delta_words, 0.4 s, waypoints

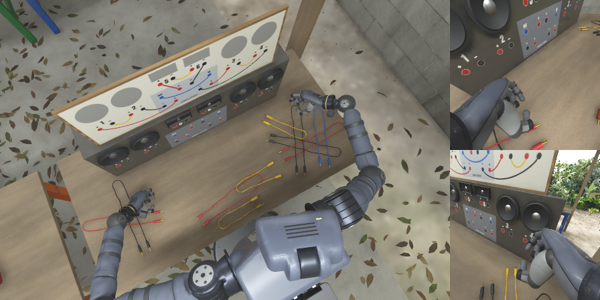R 305 1151 542, -57 81 -14, -62 -31 72, 11, tips 17 29 106, 18 65 108, 6 43 74, -10 40 66, -22 40 59. L -320 1255 132, 42 91 -7, 7 -11 -99, 11, tips 17 -29 106, 17 -65 108, 6 -44 75, -10 -40 66, -22 -39 60. Base. Camera 1355, 0 96 29, 100 0 0

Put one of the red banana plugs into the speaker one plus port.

R right 0 close 1t500500501i499500500m500500500r500500500l500500500 L left 30 down 66 near 36 tipaway 1 cw 3 close 1t500500500i500500500m500500500r500500500l501500499 B500500500
